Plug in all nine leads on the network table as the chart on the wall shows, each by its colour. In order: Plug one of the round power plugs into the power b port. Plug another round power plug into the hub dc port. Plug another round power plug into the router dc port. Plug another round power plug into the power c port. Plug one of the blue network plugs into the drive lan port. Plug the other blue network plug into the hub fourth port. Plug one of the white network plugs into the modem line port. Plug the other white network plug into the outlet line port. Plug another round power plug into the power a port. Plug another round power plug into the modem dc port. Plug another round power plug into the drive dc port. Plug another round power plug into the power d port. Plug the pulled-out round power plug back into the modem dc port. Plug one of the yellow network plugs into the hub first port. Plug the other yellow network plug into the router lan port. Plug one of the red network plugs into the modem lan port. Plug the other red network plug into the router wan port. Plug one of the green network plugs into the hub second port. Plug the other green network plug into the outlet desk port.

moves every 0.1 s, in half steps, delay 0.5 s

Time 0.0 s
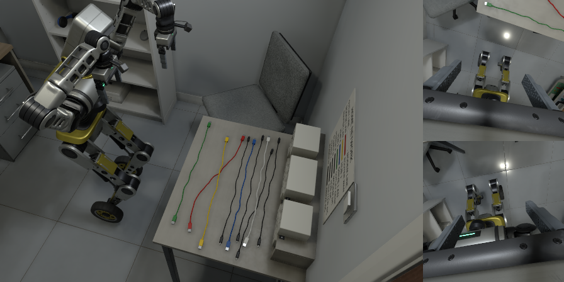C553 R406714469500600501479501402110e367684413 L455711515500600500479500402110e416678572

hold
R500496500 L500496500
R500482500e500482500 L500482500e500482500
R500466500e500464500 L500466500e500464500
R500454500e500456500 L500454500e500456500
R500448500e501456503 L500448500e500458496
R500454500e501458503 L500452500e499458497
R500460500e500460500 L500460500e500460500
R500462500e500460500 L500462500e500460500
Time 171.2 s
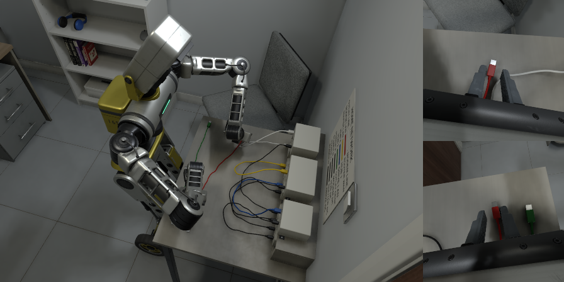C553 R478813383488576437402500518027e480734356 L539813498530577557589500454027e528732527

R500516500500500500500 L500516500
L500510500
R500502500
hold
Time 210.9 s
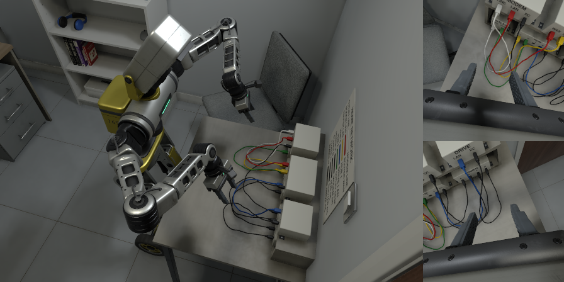C553 R517760386543588478455500411060e453698339 L544759483548588497493500400060e515703556

hold
hold
hold
hold
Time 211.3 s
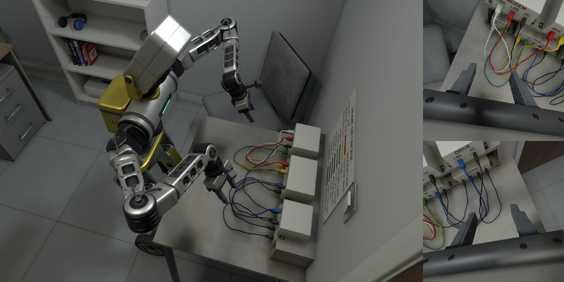C553 R517760386543588478455500411060e453698339 L544759483548588497493500400060e515703556

done
